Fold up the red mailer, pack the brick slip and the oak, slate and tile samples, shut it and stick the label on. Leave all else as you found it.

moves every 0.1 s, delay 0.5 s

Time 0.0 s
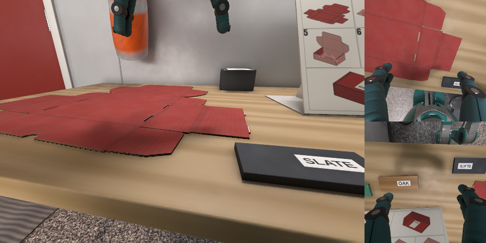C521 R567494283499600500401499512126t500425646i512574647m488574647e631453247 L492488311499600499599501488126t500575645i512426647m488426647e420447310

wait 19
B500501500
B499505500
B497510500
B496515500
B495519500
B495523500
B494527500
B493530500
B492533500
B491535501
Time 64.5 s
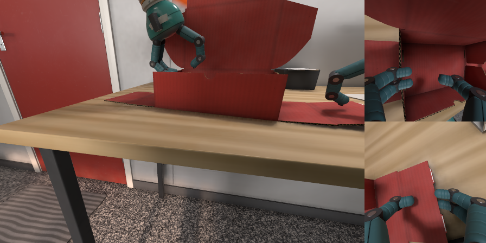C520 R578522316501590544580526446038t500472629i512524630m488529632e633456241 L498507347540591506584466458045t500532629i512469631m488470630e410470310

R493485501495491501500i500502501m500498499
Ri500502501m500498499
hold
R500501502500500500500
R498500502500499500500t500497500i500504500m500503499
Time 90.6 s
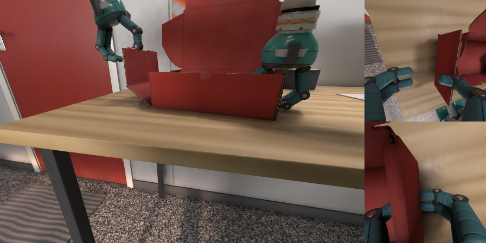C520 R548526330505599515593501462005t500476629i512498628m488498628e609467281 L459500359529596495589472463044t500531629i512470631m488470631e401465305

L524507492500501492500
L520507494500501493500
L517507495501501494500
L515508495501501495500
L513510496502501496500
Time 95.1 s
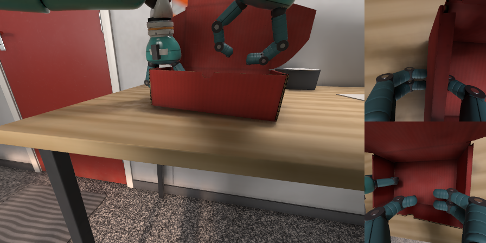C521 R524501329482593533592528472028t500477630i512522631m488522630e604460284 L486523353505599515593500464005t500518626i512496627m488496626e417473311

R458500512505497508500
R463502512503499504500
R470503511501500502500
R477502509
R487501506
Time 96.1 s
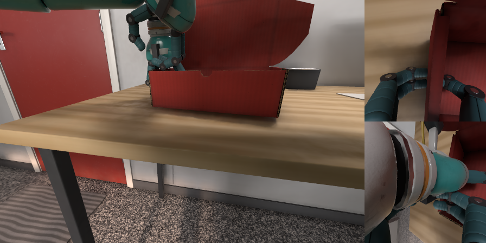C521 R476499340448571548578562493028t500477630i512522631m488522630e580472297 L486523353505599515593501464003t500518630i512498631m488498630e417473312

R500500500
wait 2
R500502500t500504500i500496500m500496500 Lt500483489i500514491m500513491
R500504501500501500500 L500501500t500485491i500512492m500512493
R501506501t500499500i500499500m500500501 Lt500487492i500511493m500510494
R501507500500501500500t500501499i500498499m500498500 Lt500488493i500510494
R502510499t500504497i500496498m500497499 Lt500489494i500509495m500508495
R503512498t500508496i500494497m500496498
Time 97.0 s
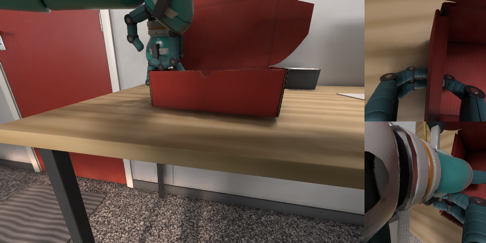C521 R476499340448570548578562493028t500477630i512522631m488522630e579472297 L486523353505599515593501464003t500518630i512498631m488498630e417473312

R504513498i500495498m500499500 Lt500490494i500508495m500508496
R504513498t500498503i500503502m500507505 Lt500490495m500507496
R503511499m500510506
Rt500496503i500504502m500512507 Lt500491495
Rm500514508
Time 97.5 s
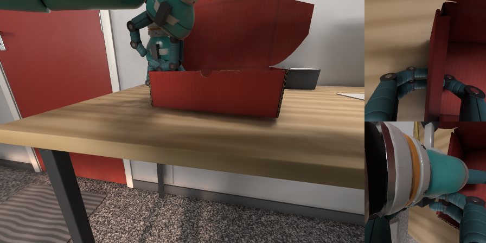C521 R477502341448570549578562492016t500482628i512516629m488512627e579474297 L486523353505599515593501464004t500519630i512498631m488498630e417473312

Rt500499500i500503502m500516509
Rm500517509 Li500508496
Ri500503502m500519510
R500508501m500520510
Rm500522511
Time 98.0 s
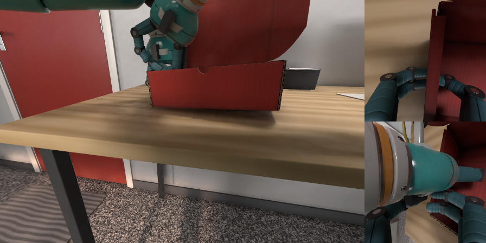C520 R478504340448570549578563493014t500482630i512516629m488509624e581475296 L486523353505599515593501464004t500519630i512498631m488498631e417473312

R500507501m500523511 Lt500493497i500506497m500505497
R498497500m500525511 L501501500t500498499i500502499m500502499
R496487497m500526512 L501502500t500501500i500499500m500499500
R496481488i500499500m500523510 L501502500t500502500i500498500m500498500
R500480479499500499500i500499499m500514505e499482501 L501502500t500503499i500497500m500497500
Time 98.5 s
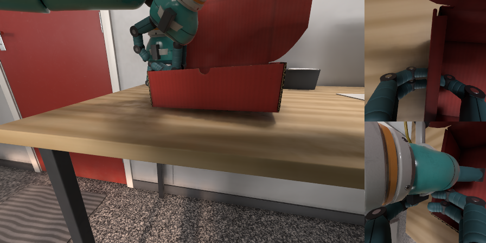C520 R478504340448570549577563492017t500481630i512518630m488511625e581475297 L486523353505599515593501464004t500519630i512498631m488498631e417473312

R521484479495502494500m500497499 Lt500504499i500496500m500496500
R544492484489504487500m500486496 L501500500t500510501i500484499m500481500
R556497489486504484500m500484495 L501500500t500513502i500480499m500477500
R559500491486504483500m500487494 L501498499t500508501i500481500
R560501491486505483500 L500488498t500501500
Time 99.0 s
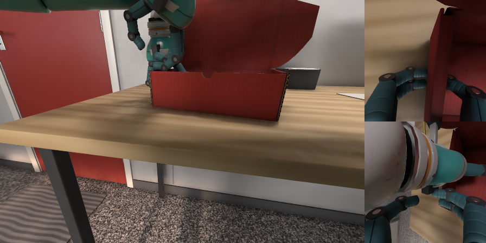C521 R477497335449571548578562492030t500481630i512519631m488536638e580472297 L487523353505599515593500463008t500521630i512496631m488496631e417473312

R560501491486505483500 L499475497t500496499
R560501492486505482500 L499466496m500499500
R558501493487505482500 L499462496t500497499
R548501494489505485500e512489492 L499460496
R534501495492503489500e507491494 L498462495e502488500
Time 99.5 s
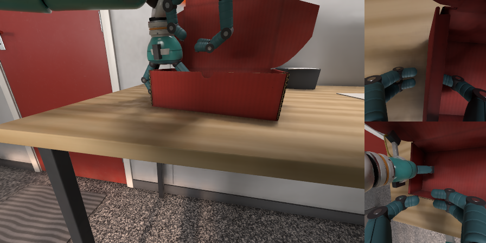C521 R503494328472589535589538475021t500481630i512518631m488520632e590460293 L487523352505599515593501463042t500534631i512476631m488474631e417473312

R518500498496501494500 L496470489e497482498
R506500500498501498500 L494482485
L495490490
hold
hold
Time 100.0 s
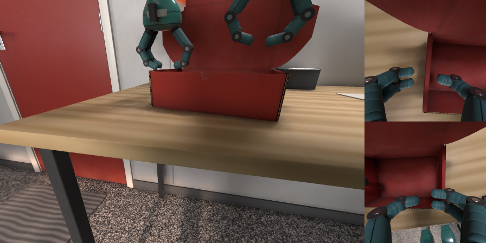C521 R533495324502599515593504462020t500481630i512518631m488518631e599454287 L486503350505599515593501463040t500529630i512472631m488472631e417464312

hold
hold
hold
Lt500502502i500498502m500498502
Lt500510509i500488510m500489510
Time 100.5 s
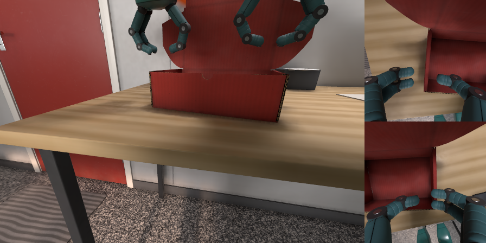C521 R536495323506599512592500461020t500481630i512518631m488518631e600453286 L484496346505599515593501464040t500529630i512472631m488472631e415459311

Lt500528517i500472516m500472516
Lt500535514i500466513m500466513
Lt500531506i500472506m500472506
Lt500519500i500485501
Lt500510498i500490499m500490499
Lm500495499
Lm500497499
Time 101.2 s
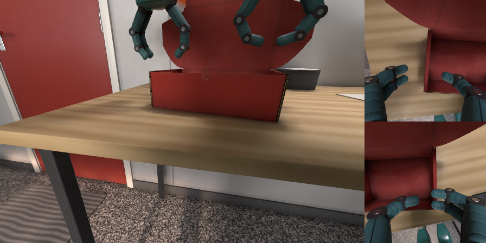C521 R536495323506599512592499461020t500481630i512518631m488518631e600453286 L485496346505599515593501463079t500548644i512452645m488451645e415459311

Rt500498502i500502502m500502502
Rt500487511i500513511m500513511
Rt500469517i500534517m500534517
Rt500455514i500543514m500543514
Rt500460505i500537505m500537505
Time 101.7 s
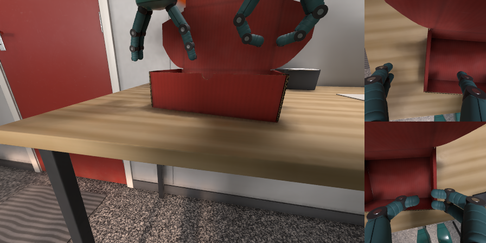C521 R536495323506599512592499461020t500481630i512518631m488518631e600453286 L485496346505599515593501463126t500575646i512426647m488427647e415459311

hold
Rt500488497i500511498m500511498
Ri500507498m500507498
Rt500497499i500504499m500504499
R507501498500502500500t500508500i500492500m500492500 L494500500t500491500i500509500m500509500
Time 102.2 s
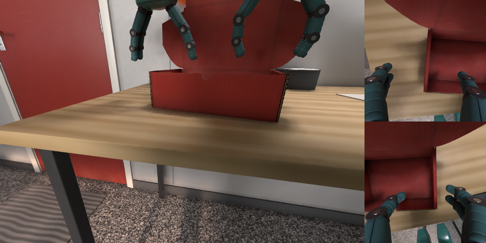C521 R536495323506599512592500461097t500443648i512557649m488556649e600453286 L485496346505599515593501463126t500575645i512426647m488426647e415459311

R519501494500506501500t500513500i500488500m500488500 L483500502t500487500i500512500m500512500
R534502490500511502500i500489500m500489500 L470500504t500488500i500511500m500511500
R549502486499515502500t500509499i500490499m500490499 L457500505t500491500i500511500m500511500
R557503483498517503500t500506500i500489500m500489500 L450499506t500494500i500511500m500511500
R558503483499518503500t500506500i500489500m500489500 L448499507t500494500i500511500m500511500
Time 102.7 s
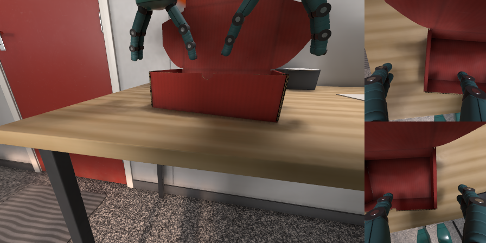C521 R536495323506599512592499461126t500425646i512573647m488573647e600453286 L484496346505599515593501463126t500575645i512426647m488427647e415459311

R560503483499519502500t500506500i500495500m500495500 L453500506t500494500i500504500m500504500
R559503483498519502500t500507500i500496500m500496500 L464500504t500493500i500504500m500504500
R559503483498519502500t500499500 L478500503500500501500t500500501i500502500m500502500
R560503484498519502500t500507501i500490500m500490500 L491500501t500494501i500510500m500510500
R560503483498518501500t500503500i500499500m500499500 Lt500497500i500502500m500501500
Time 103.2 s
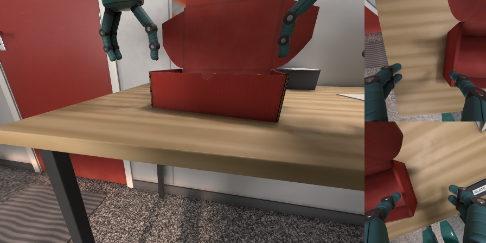C521 R560497316504599510579503439095t500442646i512554647m488553647e616454272 L463496348506599515593500463095t500558646i512446647m488446647e401459305

R559502483498518501500t500507500i500497500m500497500 Lt500499499i500501500m500501500
R558502484499519501500t500501499i500504500m500504500 Lt500499499i500497500m500497500
R559503483499519501500
R559503483498518501500
R559503484498519501500e499495479
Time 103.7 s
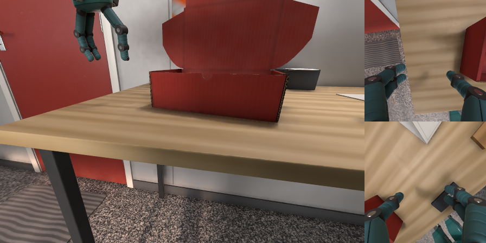C521 R593498307503600506552503415079t500449646i512545647m488544647e631451244 L450496350505599515593501463079t500551647i512454647m488455647e390459298

R558503484498519501500e499498484
R560502484498519500500e499499489
R552502485498516500500
R540502488499512500500
R525501493499508499500
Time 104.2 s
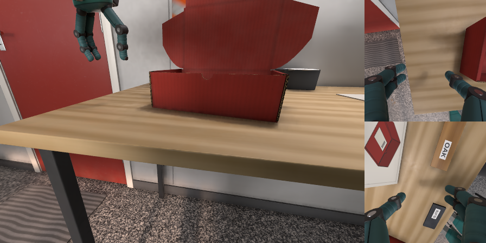C521 R622500299501600502523502403079t500451645i512548647m488547647e633444223 L450496350505599515593501463080t500549646i512452647m488453647e390459298

R510501497
hold
hold
hold
hold
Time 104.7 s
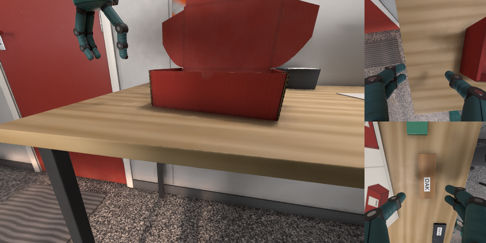C521 R653501290500600499489499401080t500451645i512548647m488548647e633443218 L450495350505599515593501463080t500549645i512452647m488452647e390459298

R502515499t500505500i500496500m500496500
R504531497t500506500
R504538497i500496500m500495500
R503538498t500503500i500495500m500495500
R501531499t500504500i500495500m500495500
R500521500t500504500i500495500m500495500
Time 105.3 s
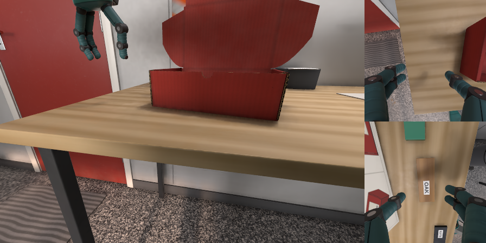C521 R654501290501600498488498401080t500451645i512548647m488548647e633443218 L450495350505599515593501463080t500549645i512452647m488452647e390459298

R500511500t500505500i500495500m500495500
Rt500505500i500495500m500495500
Rt500505500i500495500m500495500
R500500500t500505500i500495500m500495500
Rt500505500i500495500m500495500
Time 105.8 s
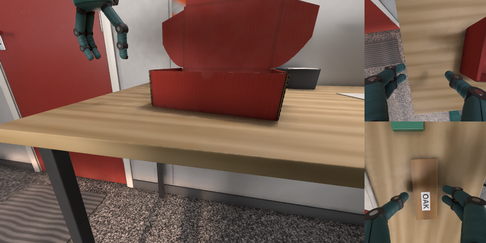C521 R656519289501600498488498401067t500458645i512542647m488541647e633444219 L450495350505599515593501463080t500549645i512452647m488452647e390459298

Rt500499500i500499500m500495500
Rt500509498i500492498m500493498
Rt500520495i500485497m500485497
Rt500529491i500479495m500480495
hold
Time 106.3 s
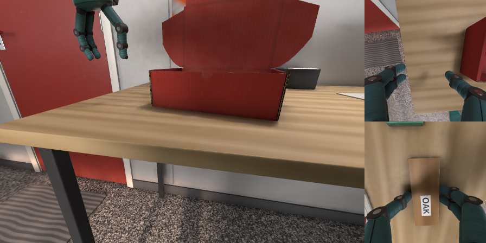C521 R656522288501600498488498401053t500465645i512535647m488535647e633445220 L450495350505599515593501463080t500549645i512452647m488452647e390459298

R500499500t500528491i500478495m500478495
R500496500
R500491500
R498478500500499500500
R492467500500496501500
R476467499500488501500
R460472499500479500500e498495487
R451475499500474500500
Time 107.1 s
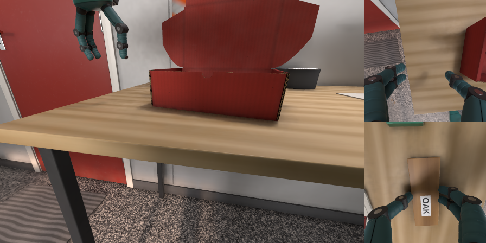C521 R655521289501600498488498401049t500467645i512533646m488533647e633444220 L450495350505599515593501463080t500549645i512452647m488452647e390459298

R448478500500473500500
R447481502499472501500
R447484505499471501500
R446487510500470501500
R446489513500470501500
